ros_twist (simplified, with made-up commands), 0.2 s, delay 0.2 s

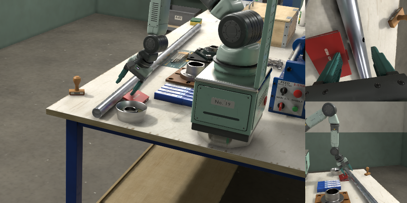R 437 -103 824, 50 0 -87, 87 0 50, 64. Camera -327 1616 1543, 33 -86 -38, -92 -38 7

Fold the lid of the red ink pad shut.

twist: {linear: {x: 0.009, y: 0.001, z: -0.039}, angular: {x: 0.00, y: 0.00, z: 0.00}}
gripper: {position: 0.064}
